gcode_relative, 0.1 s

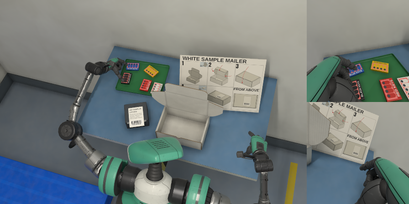R 434 -369 112, 25 33 -91, 97 -5 25, 72, tips 15 -12 123, 15 106 124, 6 44 74, -10 40 66, -21 39 60. L 689 336 129, 7 -49 -87, -99 -13 0, 62, tips 15 6 125, 15 -99 125, 6 -43 74, -10 -40 66, -21 -39 60. Base. Camera -325 -298 1716, 47 23 -85, 29 -95 -10

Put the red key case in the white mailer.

T1 G91 G1 X0.0 Y0.0 Z0.0 A0.0 B0.0 C0.0 S71.5
T2 G91 G1 X3.3 Y-16.7 Z-9.8 A-2.9 B-0.3 C-1.9 S50.9
T2 M100 (thumb) 0.1 14.0 -2.4
T2 M100 (index) 0.0 -12.4 -2.5
T2 M100 (middle) 1.0 0.0 2.0
T2 M100 (ring) -1.0 0.0 2.0
T2 M100 (little) 1.0 0.0 2.0
